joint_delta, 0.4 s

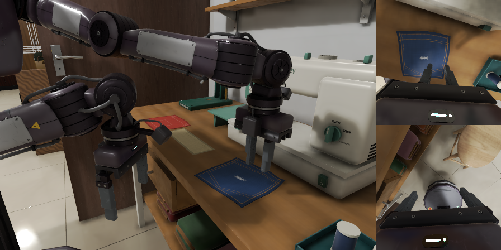R joints 14 -7 -36 93 8 -108 29, 442 26 795, 0 0 -100, 0 -100 0, 110. L joints 67 -10 2 16 46 -81 18, 690 169 829, 0 0 -100, 82 -58 0, 30. Torso joints 699. Camera 681 -312 1087, -29 89 -34, 95 30 -1

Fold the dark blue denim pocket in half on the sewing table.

R507498499509503485498500 L504499491508524485480500 T458
